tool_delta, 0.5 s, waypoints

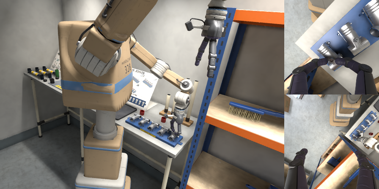R 221 129 595, 0 100 0, 2 0 100, 126, tips 0 -74 146, 0 74 147. L 261 620 909, -1 100 -1, -24 0 97, 16, tips 0 17 130, 0 -16 130. Base. Camera 670, 4 39 92, 99 -10 0

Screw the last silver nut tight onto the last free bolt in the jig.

R500500499500500500500 L500500502501499374499t500500500i500501500 B500500500
